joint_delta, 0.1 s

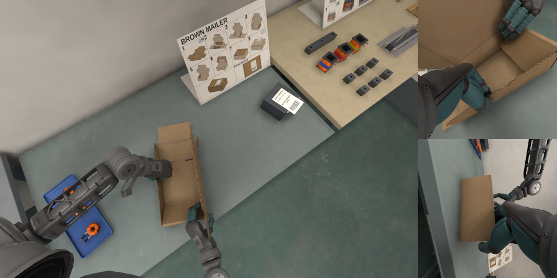R joints 2 34 -88 109 108 41 -145, 223 53 845, 79 10 -61, 6 97 24, 38, tips 16 18 124, 20 73 125, 4 68 125, -13 66 122. L joints -35 29 -2 126 38 -66 -40, 264 252 841, -11 17 -98, -58 79 20, 0, tips 15 -31 123, 20 -42 123, 3 -44 123, -12 -44 120. Torso joints 480. Base. Head 26 69. Camera 211 25 1618, 33 16 -93, 44 -90 0

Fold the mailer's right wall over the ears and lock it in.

R499500500508533516452510t500493500i500505500m500509500r500509500 L498499497488500509493500t503470488i499512494m502505497r500502499 B500500500
